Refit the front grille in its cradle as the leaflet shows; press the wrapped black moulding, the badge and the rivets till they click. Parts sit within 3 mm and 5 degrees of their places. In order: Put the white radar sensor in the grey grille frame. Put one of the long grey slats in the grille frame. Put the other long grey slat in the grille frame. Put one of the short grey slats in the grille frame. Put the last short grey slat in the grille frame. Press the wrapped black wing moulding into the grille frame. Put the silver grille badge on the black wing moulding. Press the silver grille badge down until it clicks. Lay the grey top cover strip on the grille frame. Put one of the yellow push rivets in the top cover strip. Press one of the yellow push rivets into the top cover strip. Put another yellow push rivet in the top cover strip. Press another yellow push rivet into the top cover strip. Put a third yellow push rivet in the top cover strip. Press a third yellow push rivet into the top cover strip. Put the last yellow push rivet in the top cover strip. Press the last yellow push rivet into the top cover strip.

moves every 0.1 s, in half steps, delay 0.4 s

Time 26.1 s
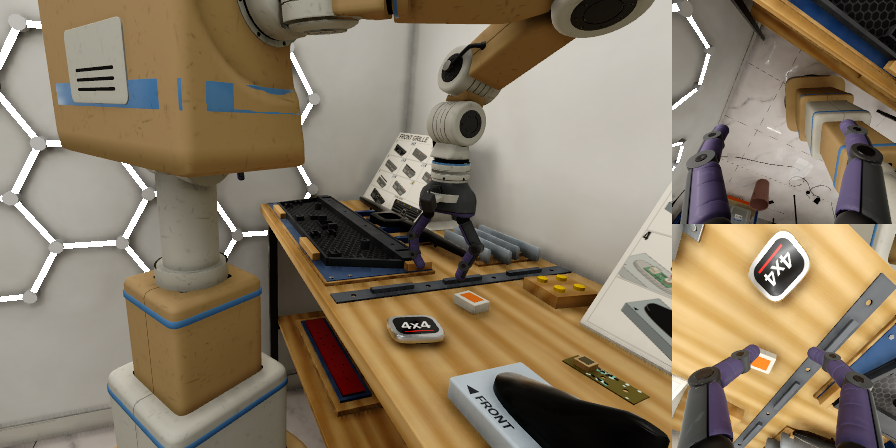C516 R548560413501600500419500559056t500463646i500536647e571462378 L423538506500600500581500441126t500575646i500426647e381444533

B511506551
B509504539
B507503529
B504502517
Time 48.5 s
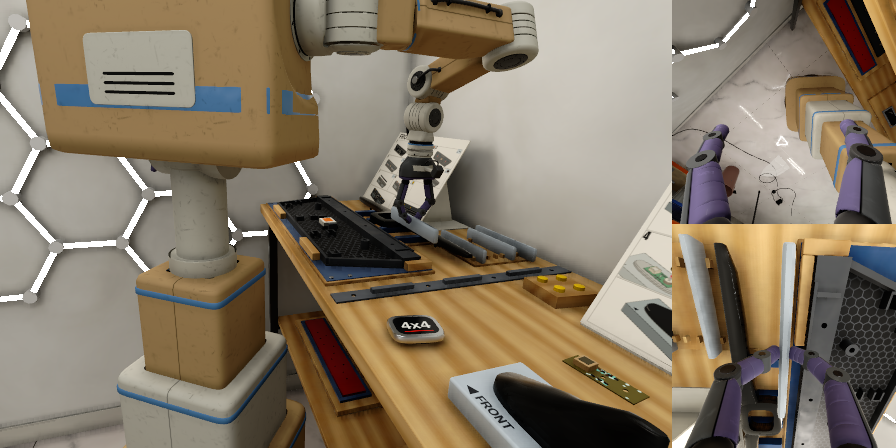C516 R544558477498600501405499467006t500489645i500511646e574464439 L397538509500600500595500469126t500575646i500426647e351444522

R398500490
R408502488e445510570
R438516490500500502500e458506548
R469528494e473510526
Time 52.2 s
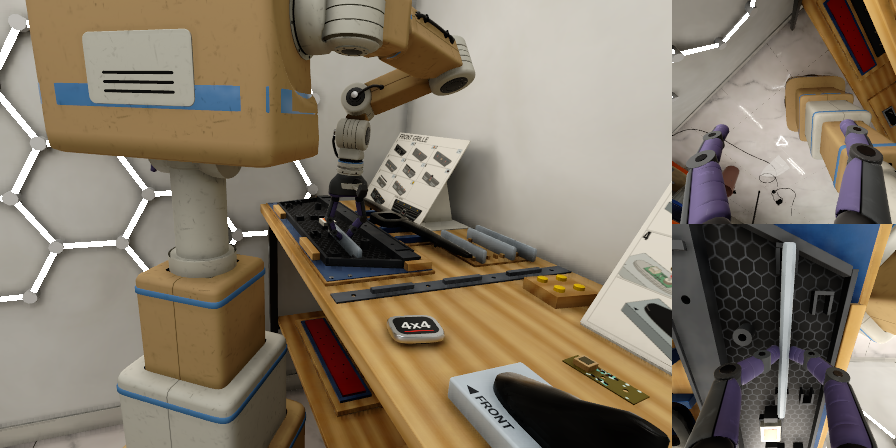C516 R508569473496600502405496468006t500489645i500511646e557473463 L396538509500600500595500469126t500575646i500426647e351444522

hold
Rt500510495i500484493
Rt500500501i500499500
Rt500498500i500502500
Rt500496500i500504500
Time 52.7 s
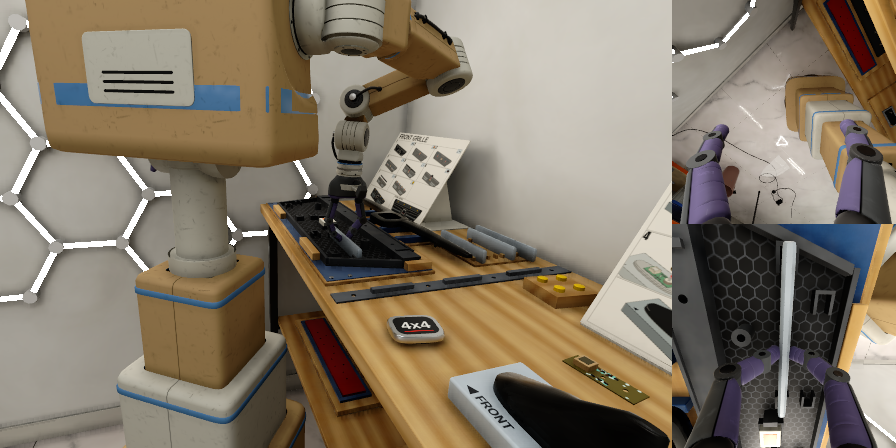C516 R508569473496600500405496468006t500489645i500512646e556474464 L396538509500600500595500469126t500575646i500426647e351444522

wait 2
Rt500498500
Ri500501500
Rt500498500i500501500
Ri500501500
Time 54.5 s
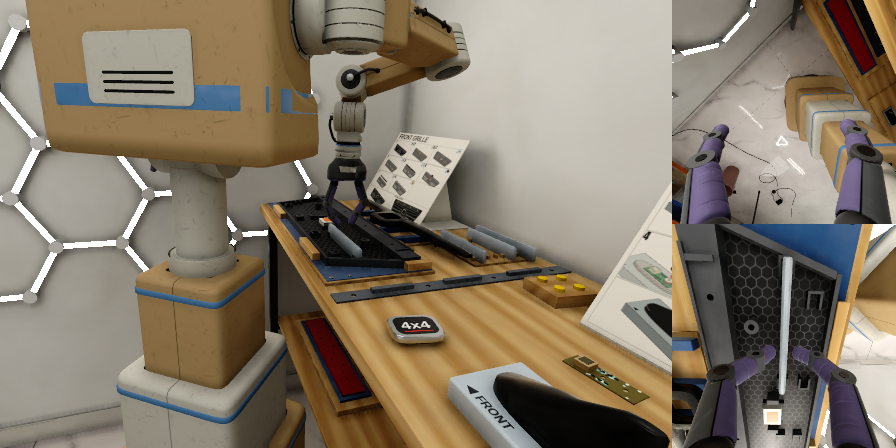C516 R508559473499600500405500468019t500482646i500518646e555466466 L396538509500600500595500469126t500575646i500426647e351444522

B513502527
B521503544
B527504556
B530504561
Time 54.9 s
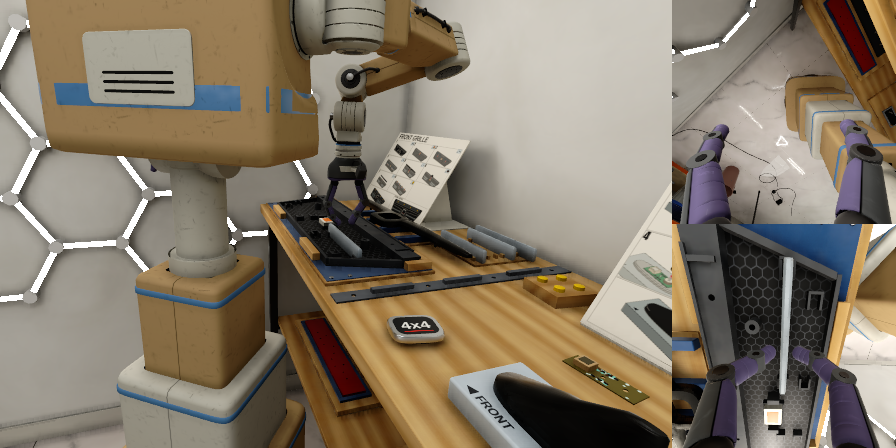C516 R508559473500600500405499468019t500482646i500518646e555466466 L396538509500600500595500469126t500575646i500426647e351444522

B527504555
B521503543
B512502526
hold
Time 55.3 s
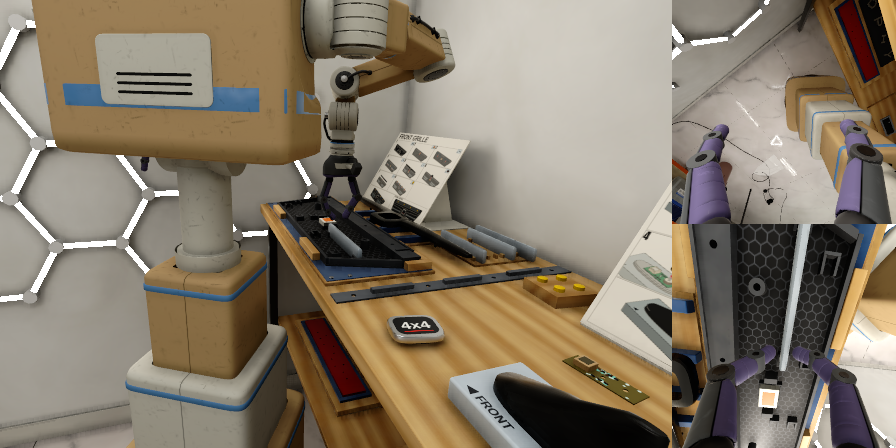C516 R504559489499600500410499457019t500482646i500518646e551466487 L389538512500600500598500480126t500575646i500426647e342444519

hold
R502498498
hold
hold
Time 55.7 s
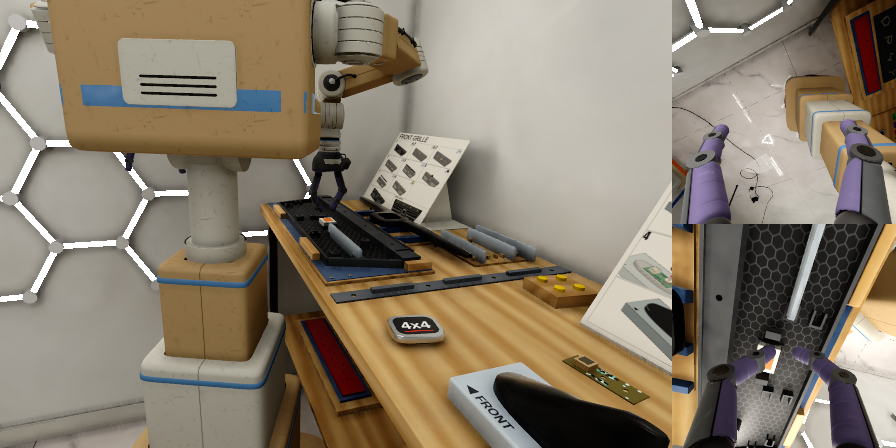C516 R497559506500600499416499446019t500482646i500518646e544466510 L379538514501600500600499493126t500575646i500426647e332444515

hold
hold
hold
R525498493500502500500
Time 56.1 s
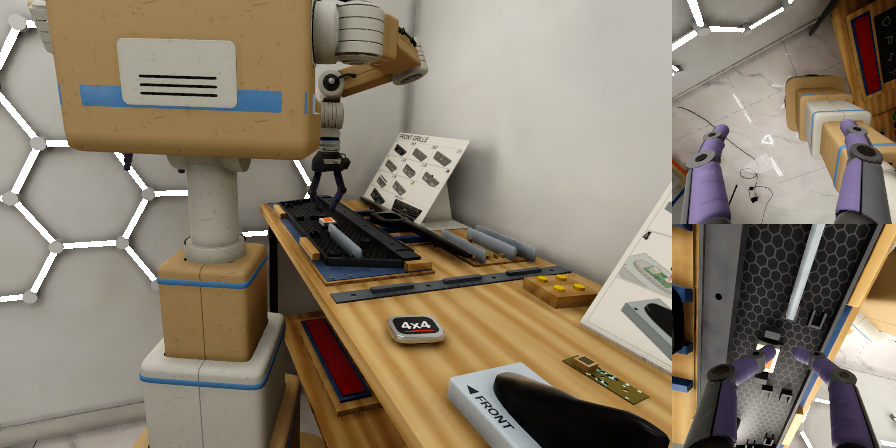C516 R497559506500600500416500446019t500482646i500518646e544466511 L380538513500600500600500493126t500575646i500426647e332444515

R553498491
R583496485500504500500
R603496482502506500500
R612496479502508500500
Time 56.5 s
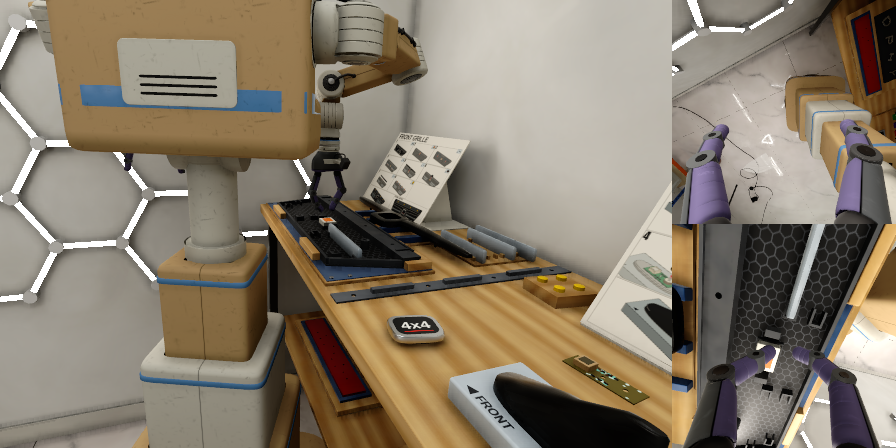C516 R497559506500600500416499446019t500482646i500518646e544466511 L380538513500600500600500493126t500575646i500426647e332444515

R614498477500506498500
R616498476500506498500
R612498477500506498500
R610498475500508498500
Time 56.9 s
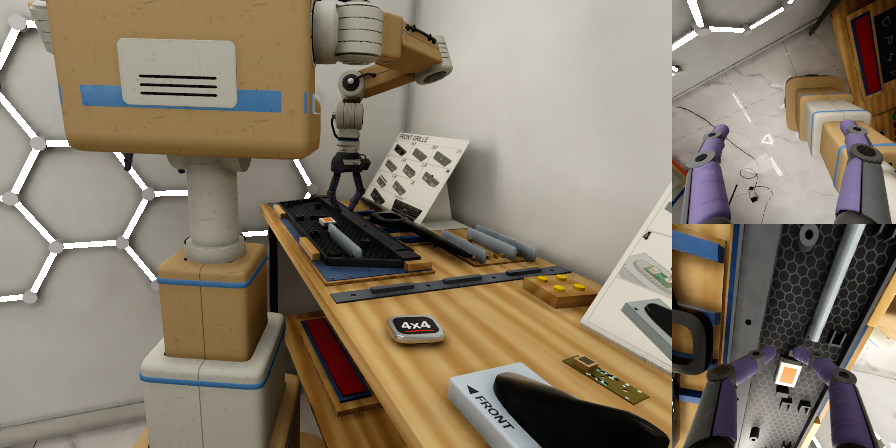C516 R512559504499600500414499449019t500482646i500518646e559466499 L380538513500600500600500493126t500575646i500426647e332444515

R614498475500508498500
R612496475500506500500
R609496473502506500500
R609498473502506498500
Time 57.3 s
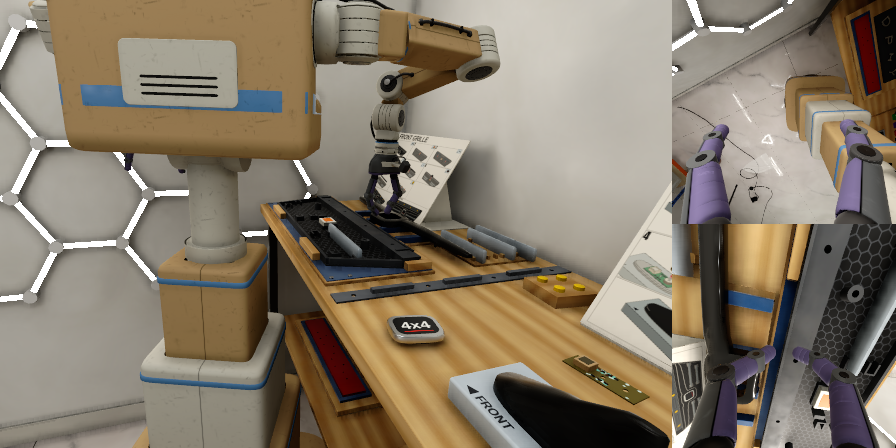C516 R536559499500600500412500453019t500482646i500518646e577465475 L380538513500600500600500493126t500575646i500426647e332444515

R613498473500506498500
R609498471500506498500
R611496471500506498500
R611496471499506496500e497508480
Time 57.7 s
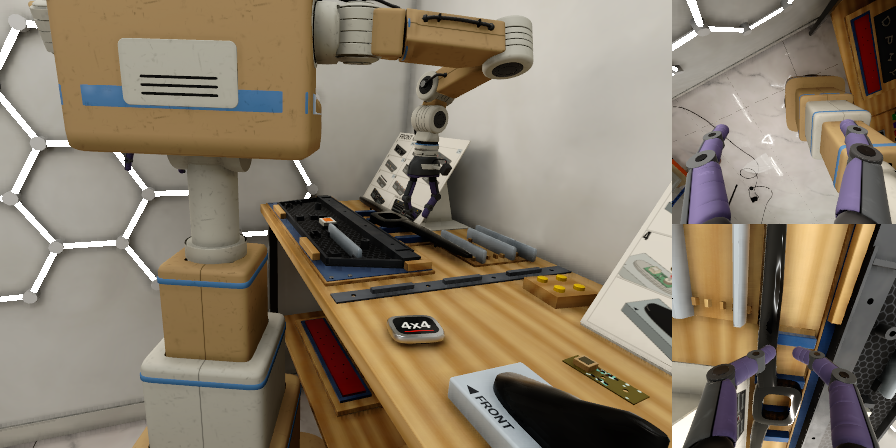C516 R563559493499600500409499458019t500482646i500518646e583466447 L380538513500600500600500493126t500575646i500426647e332444515

R607496473501506494500
R607496473503506494500
R598496475503506492500
R580496479501504490500
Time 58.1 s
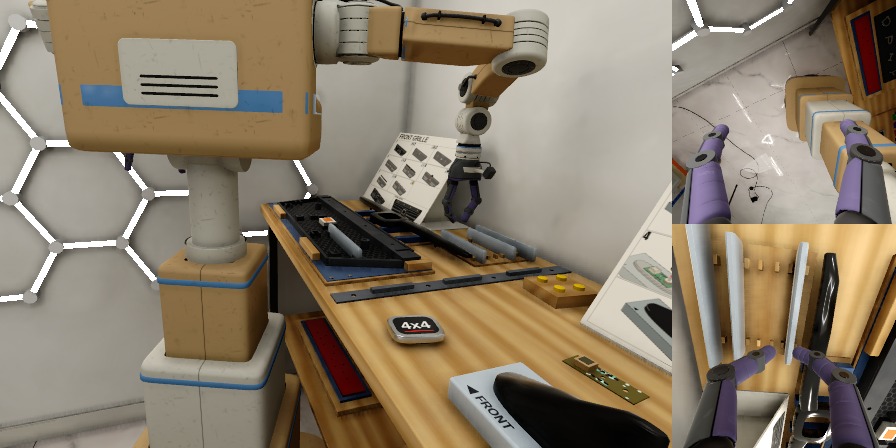C516 R584559488499600500408499462019t500482646i500518646e582466440 L380538513500600500600500493126t500575646i500426647e332444515

R557496486501502492500
R527498494
R506500497
R498500498
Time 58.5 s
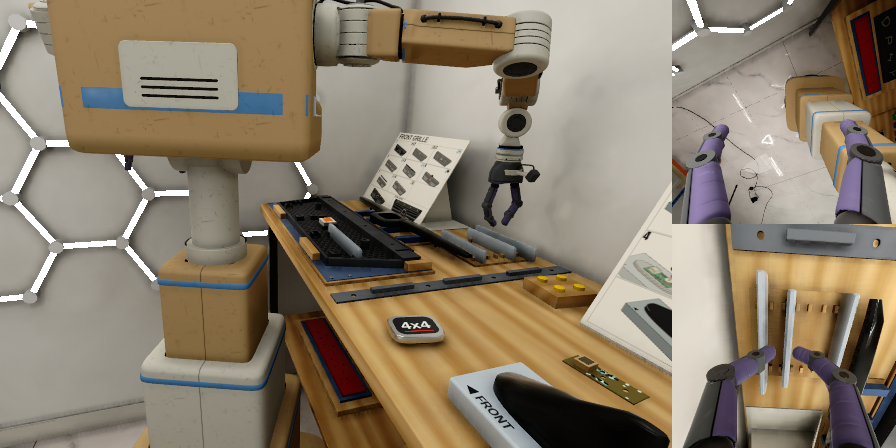C516 R609559481502600501406503467019t500482646i500518646e582466439 L380538513500600500600500493126t500575646i500426647e332445515

hold
hold
hold
hold
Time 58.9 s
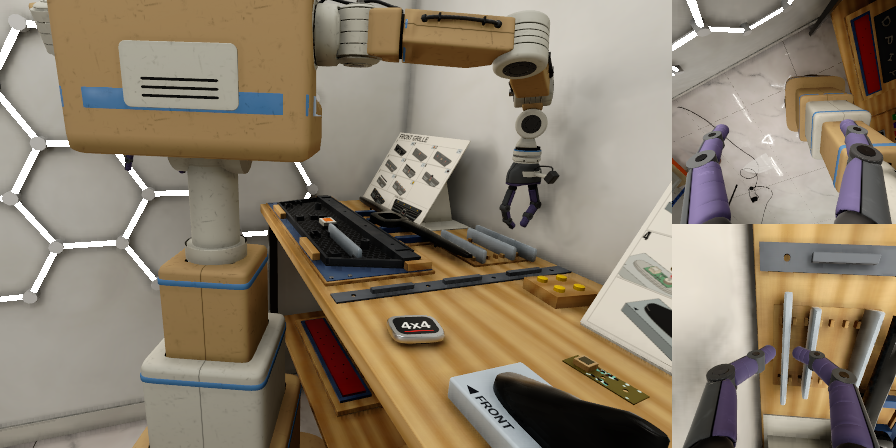C516 R615559480505600502406505467019t500482646i500518646e582466440 L380538513500600500600500493126t500575646i500426647e332445515

hold
R496496499
hold
R496496499
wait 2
R498496498
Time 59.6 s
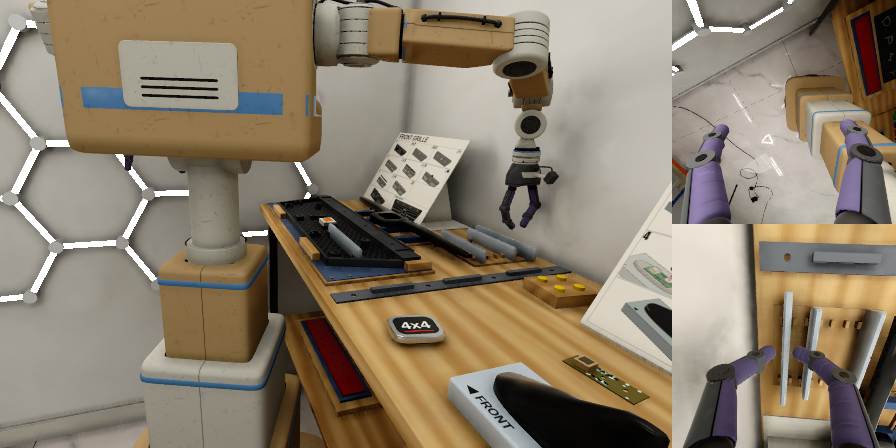C516 R615560480505600502406505467019t500482646i500518646e582466440 L380538513500600500600500493126t500575646i500426647e332445515

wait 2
R492508515
R486522532
R483532541
R483538537
R489534522
R495530507
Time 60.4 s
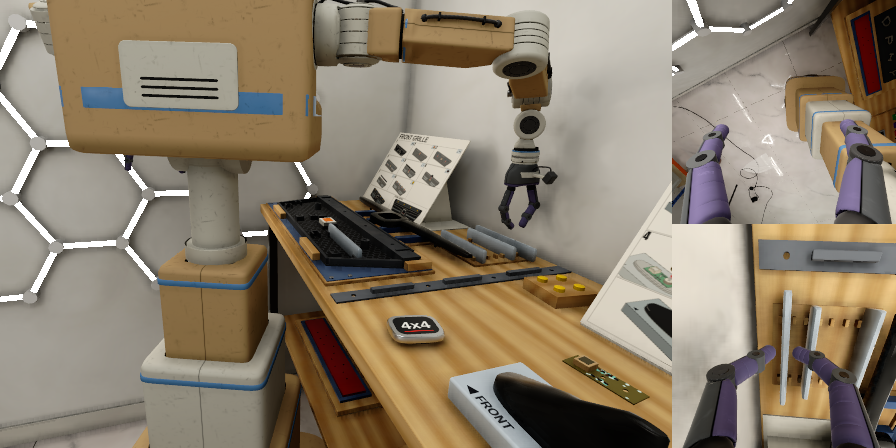C516 R614560481505600502406505467019t500482646i500518646e582467441 L380538513500600500600500493126t500575646i500426647e332445515

R498516498
hold
hold
R498496498
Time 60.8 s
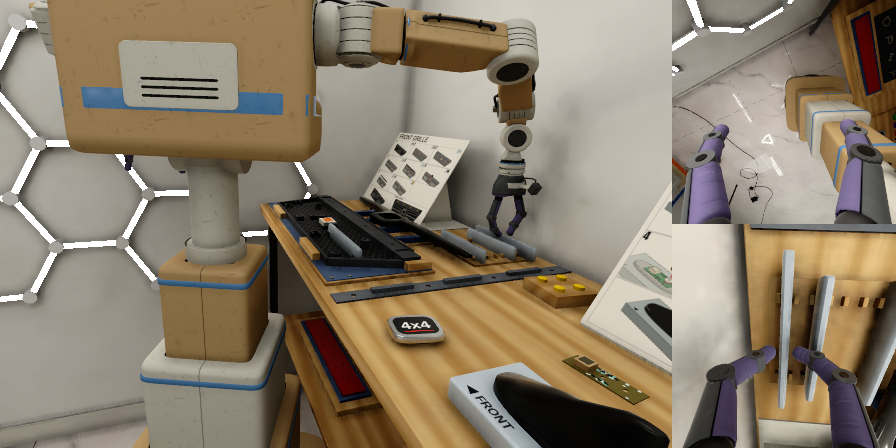C516 R611568489505600501406505467019t500482646i500518646e582468450 L380538514500600500600500493126t500575646i500426647e332445515

Rt500504501i500496501
hold
Rt500504500i500496500
Rt500506500i500494500
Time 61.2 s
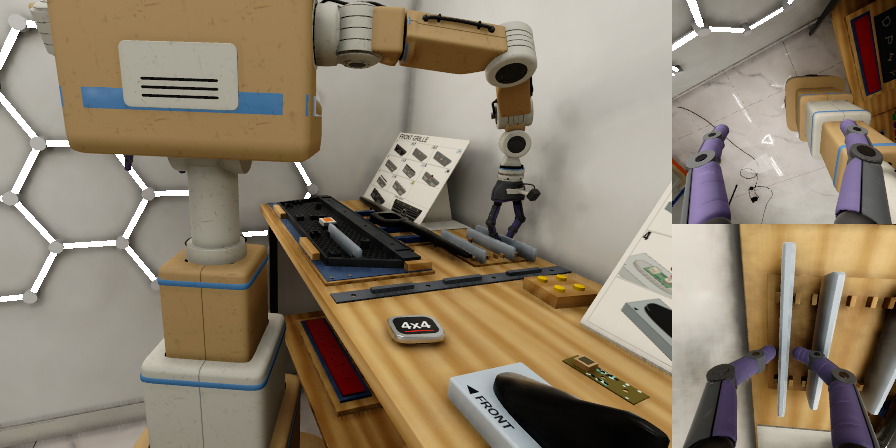C516 R611571489505600502406505467019t500482646i500517646e582469451 L380538513500600500600500493126t500575646i500426647e332444515

Rt500506500i500494500
Rt500501499i500498499
Rt500508495i500486493
Rt500516491i500475486
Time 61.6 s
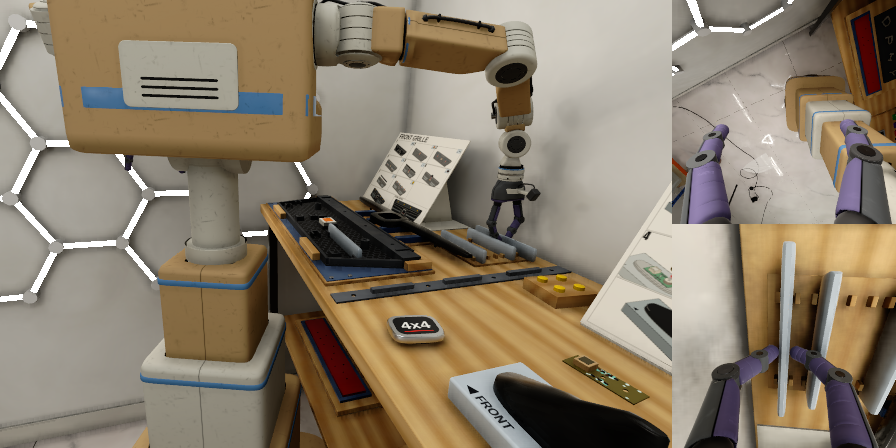C516 R611571489505600502406505467012t500486646i500514647e582469451 L380538513500600500600500493126t500575646i500426647e332445515

Rt500521489i500470482
Ri500471483
hold
hold
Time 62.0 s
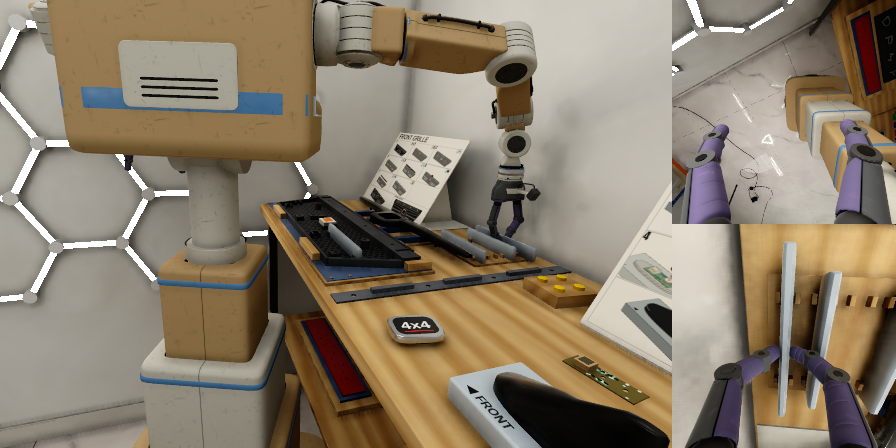C516 R611571489505600502406505467008t500488646i500512647e582469451 L380538513500600500600500493126t500575646i500426647e332445515

R498470498
R494446499
R472434500
R447438499499496504500
R417460501497492506500
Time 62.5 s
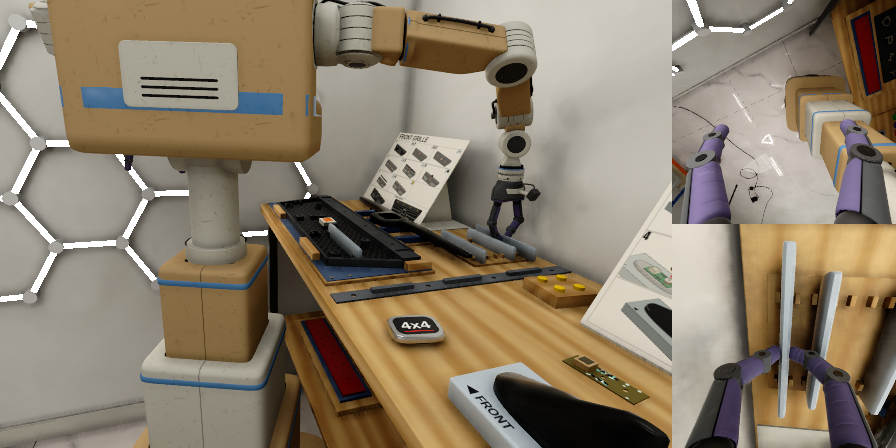C516 R611569489505600502406505467006t500489645i500511646e582468450 L380538513500600500600500493126t500575646i500426647e332445515

R396484506497488506500
R383496512497488506500
R383498516499490504500
R384498522498492502500
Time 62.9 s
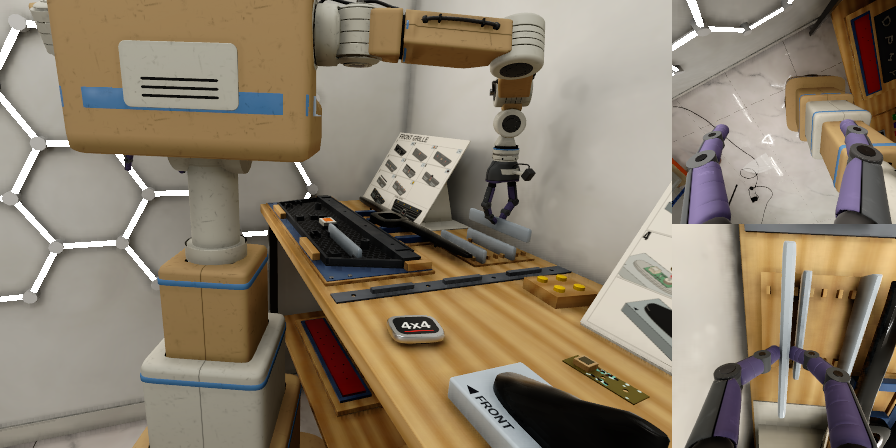C516 R602558489503600501406504465006t500489645i500511646e583466443 L380538513500600500600500493126t500575646i500426647e332445515

R383498528498494502500
R386500536500496502500
R389498543e492500588
R392498549500498502500e482496603
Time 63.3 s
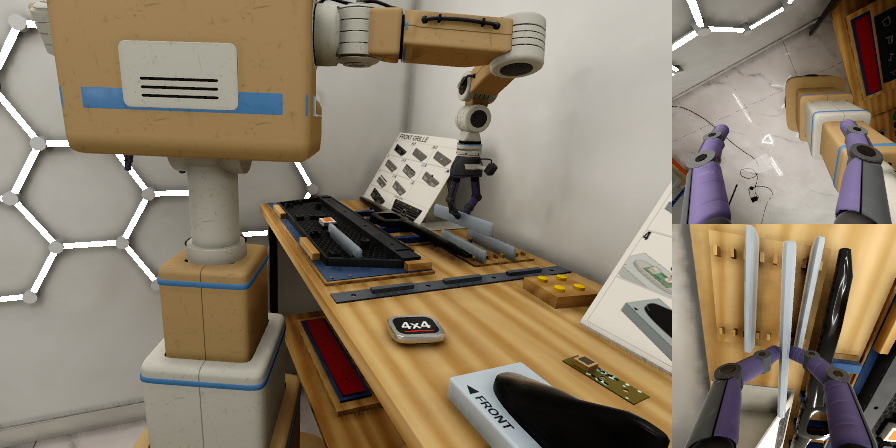C516 R578558493502600500409502458006t500489645i500511646e583466445 L380538513500600500600500493126t500575646i500426647e332444515

R396496552
R397498556
R401498558500502502500
R399496562500504502500
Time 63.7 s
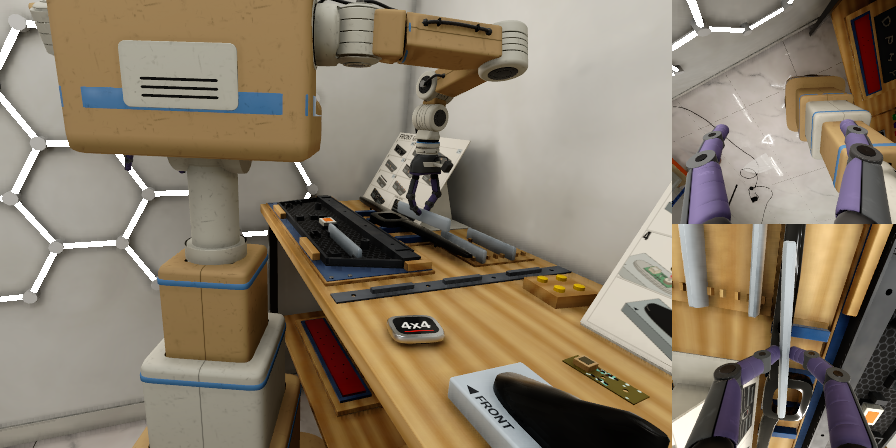C516 R557558501501600500410501456006t500489645i500511646e582466457 L380538513500600500600500493126t500575646i500426647e332444515

R402496564500504502500e427492605
R402496566500504502500e420482598
R404496569500504502500
R406498569500506500500
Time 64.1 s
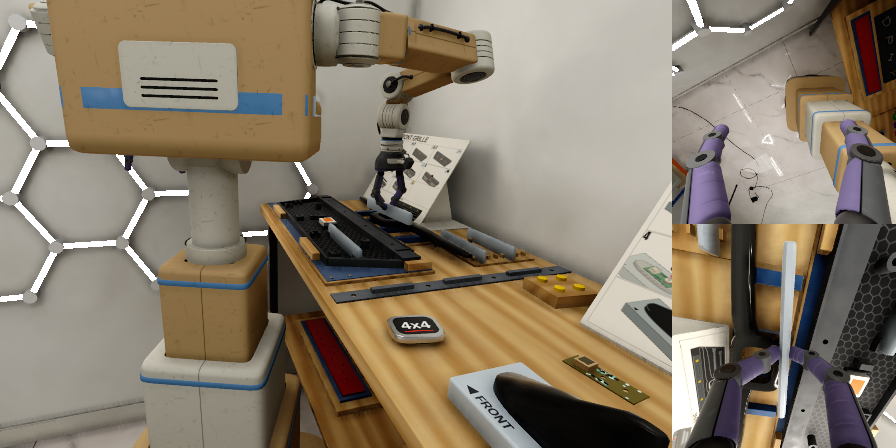C516 R537558514501600500410501456006t500489645i500511646e574466480 L380538513500600500600500493126t500575646i500426647e332444515

R409496571502506500500
R411496571502506500500
R411496571502506502500
R411498571504506501500
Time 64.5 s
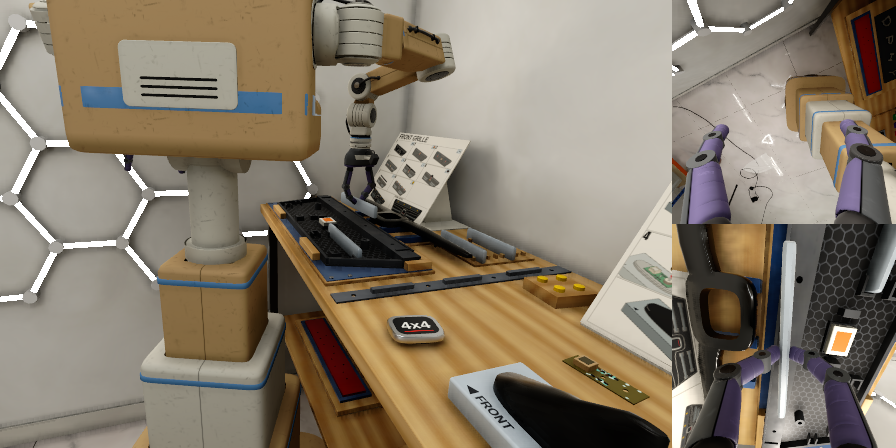C516 R516558529500600499409500459006t500489645i500511646e558465501 L380538513500600500600500493126t500575646i500426647e332444515

R413498570506506501500
R415498570506506499500
R422500567508506499500
R448514545
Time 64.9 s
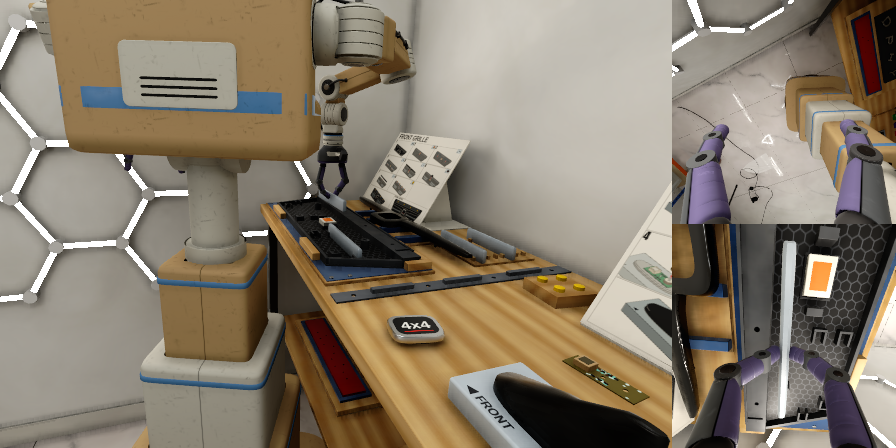C516 R497558544500600500407500464006t500489645i500511646e538466513 L380538513500600500600500493126t500575646i500426647e332444515

R475528524
R495524507
R502510500
R504502497
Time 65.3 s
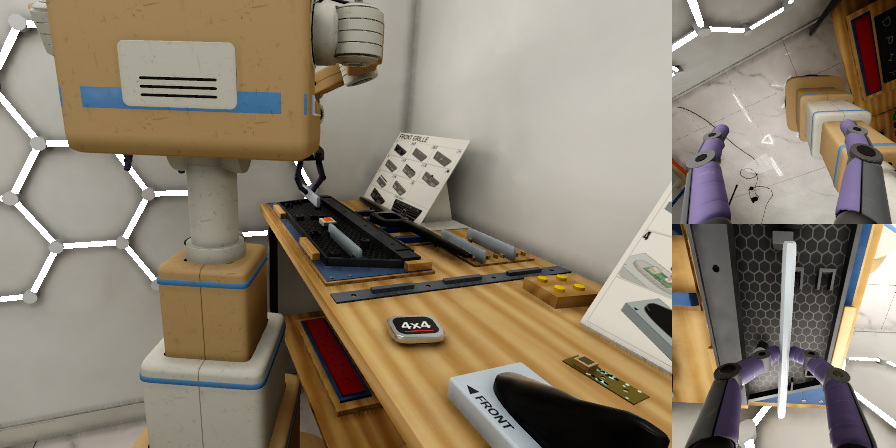C516 R480559559501600503405502468006t500489645i500511646e514468519 L379538513500600500600500493126t500575646i500426647e332444515

hold
hold
hold
hold
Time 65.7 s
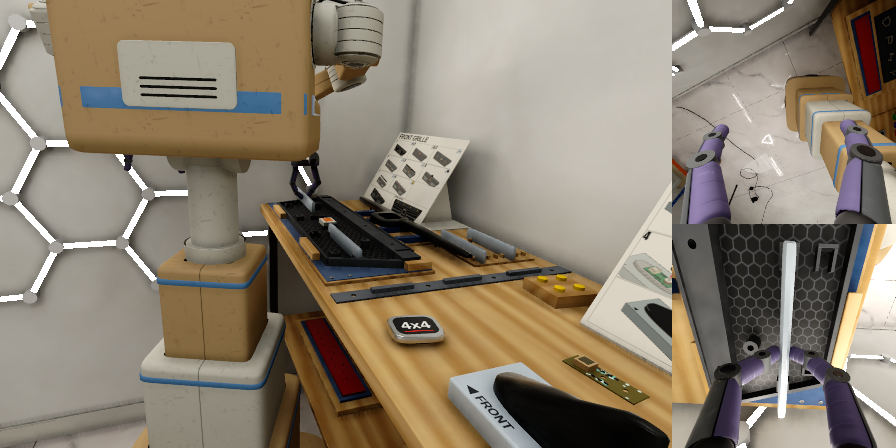C516 R478564561501600504405502468006t500489645i500511646e507471519 L380538513500600500600500493126t500575646i500426647e332444515

hold
R505496495
R507498493
R507498493
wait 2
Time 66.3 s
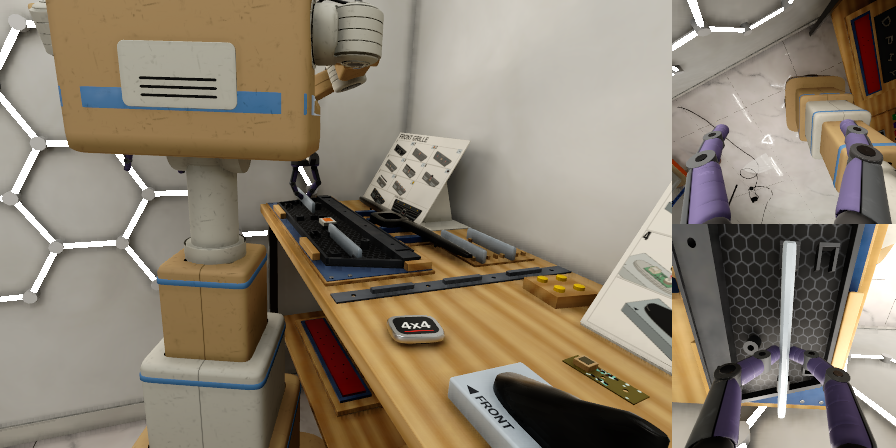C516 R478564561501600504405502468006t500489645i500511646e507472519 L379538513500600500600500493126t500575646i500426647e332444515

hold
hold
hold
hold
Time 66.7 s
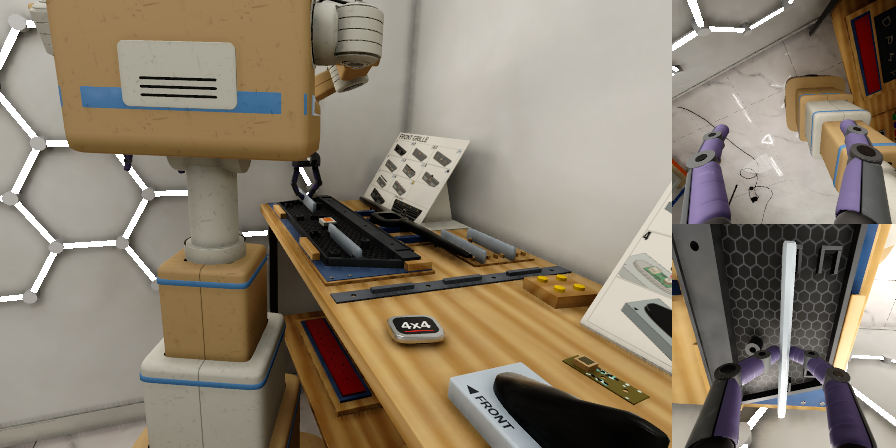C516 R479564561501600504405502468006t500489645i500511646e508472519 L379538513500600500600500493126t500575646i500426647e332444515

R499500494
R497502492500500502500
R497504492
R501506496
R503506494
R503504492
R505502491
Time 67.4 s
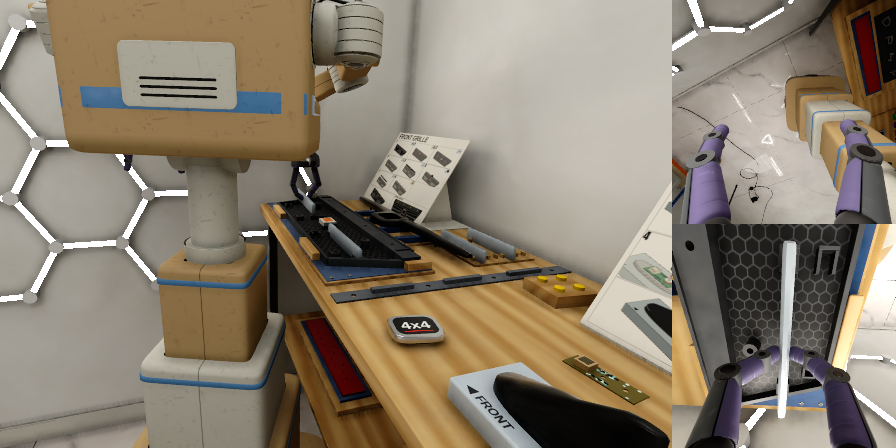C516 R478565560500600504405501468006t500489645i500511646e508472519 L379538513500600500600500493126t500575646i500426647e332444515

R505504491
R503506494498500500500
R502510498496500499500
R502510498496500499500
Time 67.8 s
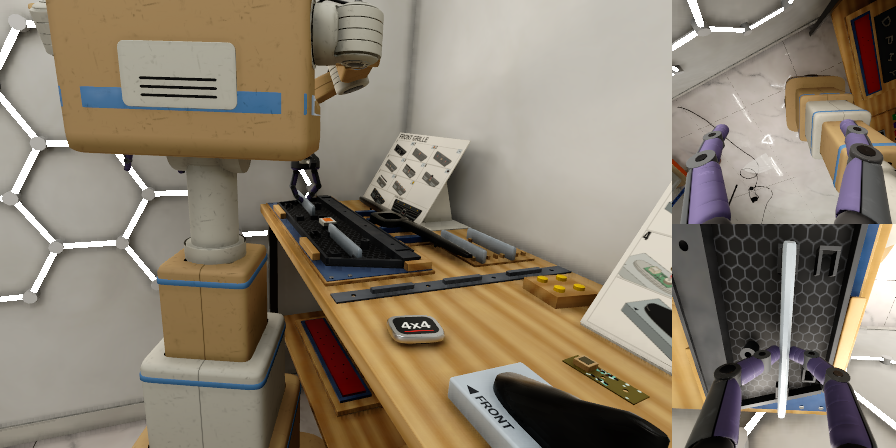C516 R478566560500600504405501468006t500489645i500511646e508473519 L379538513500600500600500493126t500575646i500426647e332444515

R502508498496500499500
R502502498
hold
hold
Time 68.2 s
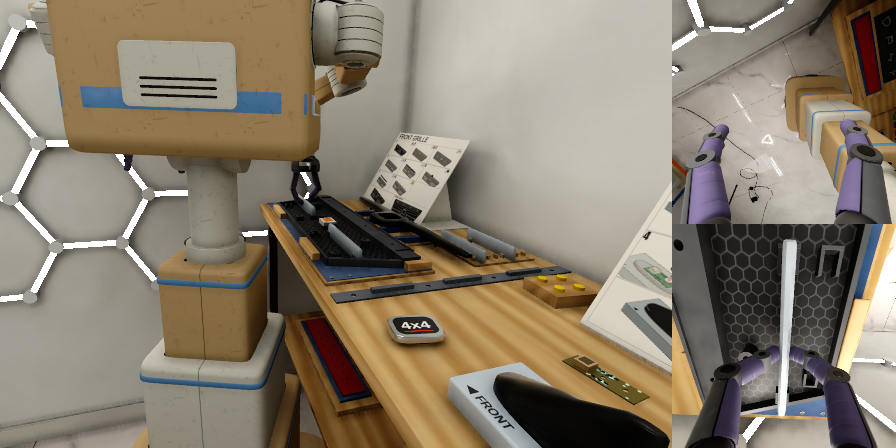C516 R478568560501600502405501467006t500489645i500511646e507474518 L379538513500600500600500493126t500575646i500426647e332444515

Rt500515493i500477488
Rt500505498i500492497
Rt500499500i500501500
Rt500497500i500503500
Rt500496500i500504500
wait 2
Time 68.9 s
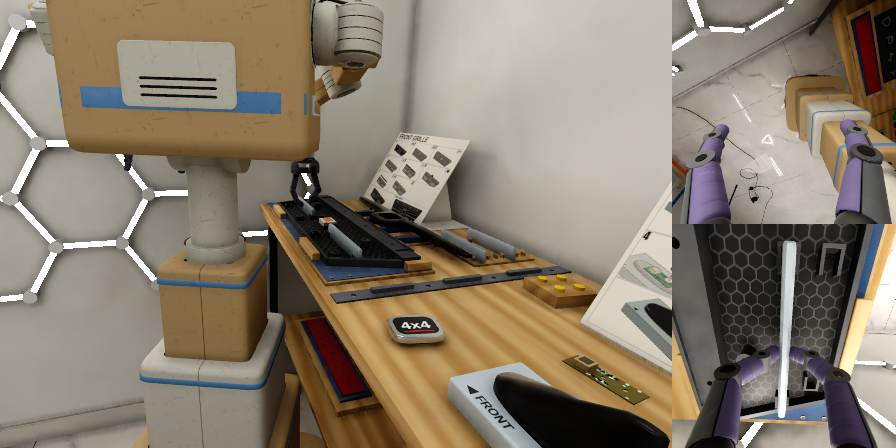C516 R478569560501600501405501468007t500488646i500512646e503476518 L379538513500600500600500493126t500575646i500426647e332444515

Rt500498500
Ri500501500
hold
hold
hold
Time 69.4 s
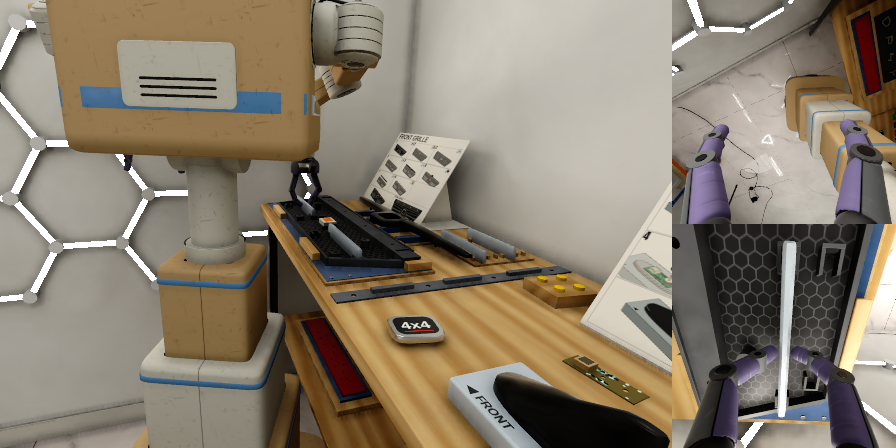C516 R478569560501600501405501468017t500483646i500516646e503476518 L379538513500600500600500493126t500575646i500426647e332444515

R503472496t500499500
R509450491
R535446475e564456508
R563458457e597458499
R585476442498502502500e614466489
R596490435
R600498430
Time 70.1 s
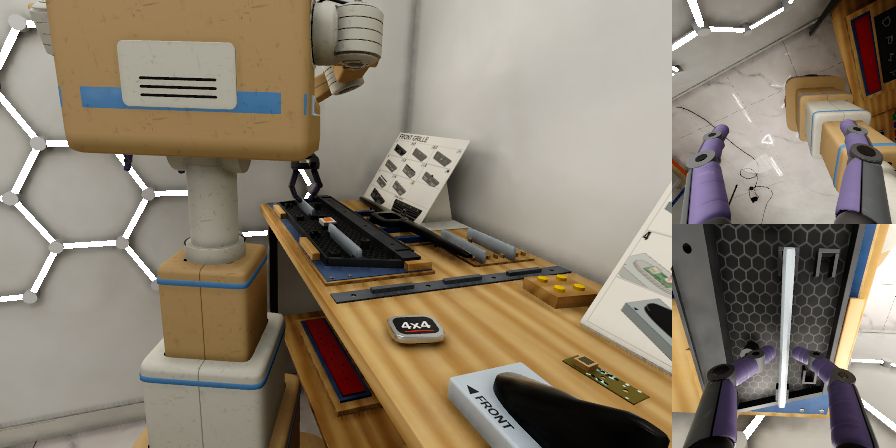C516 R479564560501600501405501468018t500482646i500517646e506472519 L379538513500600500600500493126t500575646i500426647e332444515

R598498434
R596498435
R596498435
R598498434498500500500
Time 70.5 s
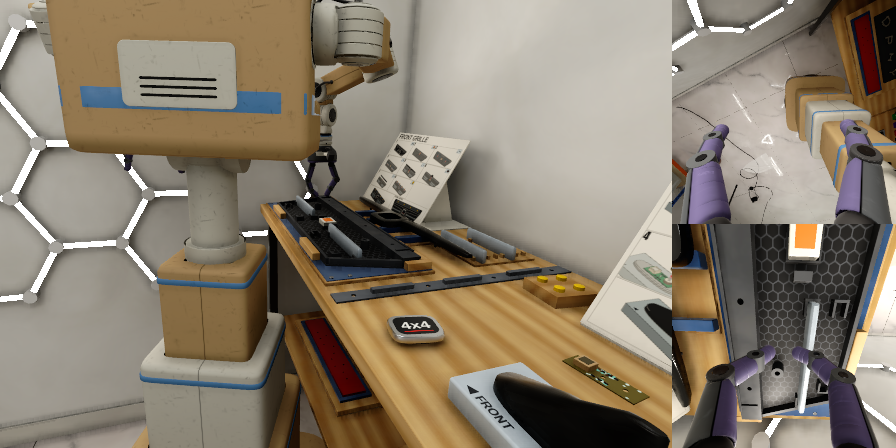C516 R494559549500600501405501468019t500482646i500517646e530465516 L380538513500600500600500493126t500575646i500426647e332444515

R596498437e580492435
R594498437e569492428
R594498437
R596496437
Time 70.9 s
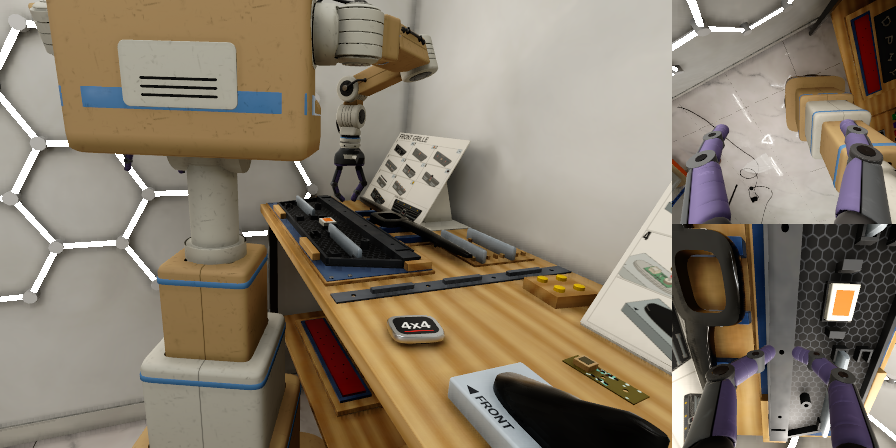C516 R517559534500600501405500468019t500482646i500517646e557464502 L380538513500600500600500493126t500575646i500426647e332444515

R596498437
R595498439
R597498439
R597498441
